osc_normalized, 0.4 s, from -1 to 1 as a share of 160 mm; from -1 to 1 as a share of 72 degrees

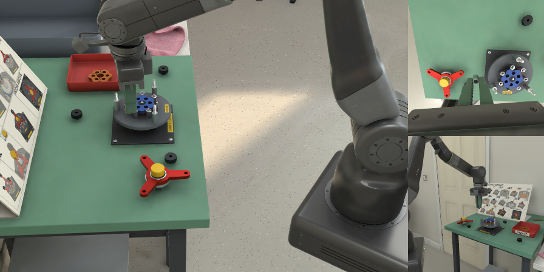R 530 157 977, 0 0 -100, 69 -73 0, 11. Base. Camera -81 912 1705, 38 -66 -64, -85 -52 3

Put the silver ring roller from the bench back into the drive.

[0.030, -0.518, 0.004, 0.001, -0.003, -0.095, 0.86, 0.000, 0.000, 0.000]
